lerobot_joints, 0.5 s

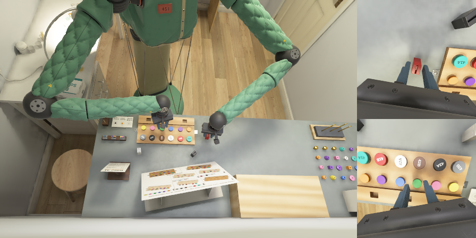R joints 58 54 -97 130 43 -78 89, 514 -189 64, 17 -2 -99, -11 -99 0, 36. L joints 67 33 -98 104 65 -75 44, 661 43 41, 0 0 -100, -54 -84 0, 32. Torso joints 837. Base. Camera 918 -396 1143, -34 26 -90, 41 91 10
{"right_j1.pos": 57.9, "right_j2.pos": 53.8, "right_j3.pos": -96.9, "right_j4.pos": 129.7, "right_j5.pos": 43.2, "right_j6.pos": -77.8, "right_j7.pos": 89.4, "right_grip.pos": 32, "left_j1.pos": 66.8, "left_j2.pos": 32.6, "left_j3.pos": -98.3, "left_j4.pos": 104.3, "left_j5.pos": 64.5, "left_j6.pos": -75.4, "left_j7.pos": 44.2, "left_grip.pos": 29, "t1.pos": 837.0, "forward.pos": 0.0, "left.pos": 0.0, "turn_left.pos": 0.0}

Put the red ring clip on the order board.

{"right_j1.pos": 58.0, "right_j2.pos": 54.3, "right_j3.pos": -96.6, "right_j4.pos": 129.5, "right_j5.pos": 43.8, "right_j6.pos": -77.5, "right_j7.pos": 88.9, "right_grip.pos": 29, "left_j1.pos": 67.1, "left_j2.pos": 32.6, "left_j3.pos": -98.1, "left_j4.pos": 104.7, "left_j5.pos": 64.8, "left_j6.pos": -75.8, "left_j7.pos": 44.1, "left_grip.pos": 12, "t1.pos": 837.2, "forward.pos": 0.1, "left.pos": 0.0, "turn_left.pos": 0.0}
